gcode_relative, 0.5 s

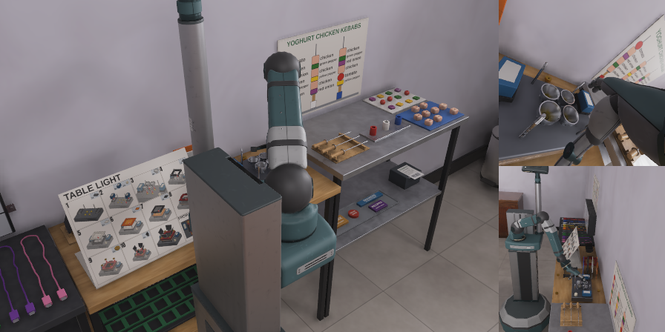R 411 535 109, 14 20 -97, 55 80 24, 96, tips 15 -35 109, 21 128 109, 5 128 110. Base. Camera -483 -672 1033, 46 70 -54, 83 -56 -3

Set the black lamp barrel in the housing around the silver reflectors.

G91 G1 X-34.1 Y-23.7 Z7.6 A-1.2 B-0.3 C2.2 S96.0
M100 (thumb) -0.3 3.9 5.1
M100 (index) 0.1 -6.5 5.4
M100 (middle) 0.3 -4.7 4.8
